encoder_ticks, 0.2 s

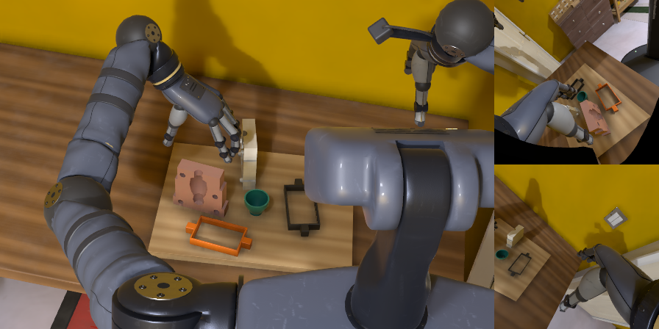R joints 98 34 -70 107 -113 99 -112, 555 -103 1165, 0 0 -100, 100 -1 0, 96, tips 15 -12 123, 21 106 124, 4 106 125, -13 107 122, -28 104 102. L joints 63 30 -37 60 87 -105 -80, 607 231 971, 0 0 -100, 24 97 0, 96, tips 15 9 124, 21 -101 126, 4 -103 125, -12 -103 122, -28 -102 103. Torso joints 702. Base. Camera -407 141 1961, 70 0 -71, 4 -100 4
3166,2434,1246,3269,765,3176,769,96,15,-12,123,21,106,124,4,106,125,-13,107,122,-28,104,102,2770,2387,1631,2734,3041,851,1134,96,15,9,124,21,-101,126,4,-103,125,-12,-103,122,-28,-102,103,702,0,0,2048

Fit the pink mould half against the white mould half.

3166,2434,1247,3269,766,3176,769,96,15,-12,123,21,106,124,4,106,125,-13,107,122,-28,104,102,2761,2376,1623,2711,3028,863,1095,96,15,9,124,21,-104,125,4,-103,125,-13,-103,122,-28,-102,103,702,0,0,2048
